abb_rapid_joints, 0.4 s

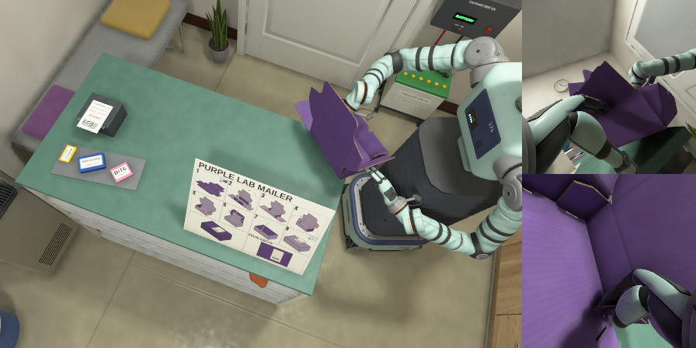R joints 45 32 -36 103 61 -79 30, 532 -69 921, 19 -1 -98, 70 71 13, 0, tips 0 30 102, 17 34 102, 2 41 104. L joints -3 19 -5 126 93 -47 -28, 401 112 965, 43 -70 -57, -51 33 -79, 81, tips 13 11 103, 25 -89 104, 3 -90 105. Torso joints 267. Base. Camera 872 575 2101, -8 -38 -92, -100 1 8
T_ROB_R: MoveAbsJ [45.1,32.5,-36.0,102.8,60.9,-79.2,29.5], vmax, fine, tool0;
T_ROB_R: g_MoveTo 0.0;
T_ROB_R: Set_thumb [0.3,30.3,102.2];
T_ROB_R: Set_index [16.8,34.3,102.4];
T_ROB_R: Set_middle [2.3,40.9,104.3];
T_ROB_L: MoveAbsJ [-3.3,18.7,-4.7,125.9,92.7,-46.8,-28.5], vmax, fine, tool0;
T_ROB_L: g_MoveTo 80.6;
T_ROB_L: Set_thumb [12.6,10.9,103.1];
T_ROB_L: Set_index [25.5,-88.8,104.3];
T_ROB_L: Set_middle [3.5,-90.1,104.8];
Set_torso [266.6];
Set_base [0.0,0.0,0.0];

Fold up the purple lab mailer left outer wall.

T_ROB_R: MoveAbsJ [44.8,31.9,-36.7,101.5,60.9,-78.5,28.9], vmax, fine, tool0;
T_ROB_R: Set_thumb [17.3,63.6,85.7];
T_ROB_R: Set_index [15.3,18.8,92.5];
T_ROB_R: Set_middle [4.4,32.1,98.9];
T_ROB_L: MoveAbsJ [-4.5,6.7,-7.7,132.2,56.0,-49.3,-4.4], vmax, fine, tool0;
T_ROB_L: g_MoveTo 80.1;
T_ROB_L: Set_thumb [12.6,10.1,103.2];
T_ROB_L: Set_index [19.7,-100.0,98.5];
T_ROB_L: Set_middle [3.4,-90.0,104.9];
Set_base [0.1,-0.1,0.0];
